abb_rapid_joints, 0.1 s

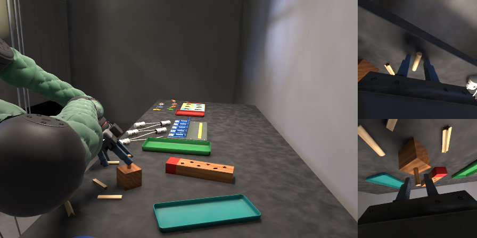R joints 80 34 -100 135 -149 93 -80, 606 -15 94, 67 3 -74, -5 100 -1, 34. L joints 42 48 -68 142 -143 101 82, 507 144 16, 36 1 -93, -4 100 0, 34. Torso joints 693. Camera 675 -818 437, 10 96 -25, 99 -10 4
T_ROB_R: MoveAbsJ [79.8,34.0,-99.6,135.0,-148.6,93.3,-79.9], vmax, fine, tool0;
T_ROB_R: g_MoveTo 34.2;
T_ROB_L: MoveAbsJ [42.4,48.4,-67.8,142.1,-142.9,101.0,81.6], vmax, fine, tool0;
T_ROB_L: g_MoveTo 34.3;
Set_torso [693.4];

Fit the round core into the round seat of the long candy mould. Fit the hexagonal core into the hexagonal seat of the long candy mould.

T_ROB_R: MoveAbsJ [79.8,34.1,-99.5,134.9,-148.3,93.2,-80.0], vmax, fine, tool0;
T_ROB_L: MoveAbsJ [42.5,48.4,-67.8,142.1,-142.8,100.8,81.4], vmax, fine, tool0;
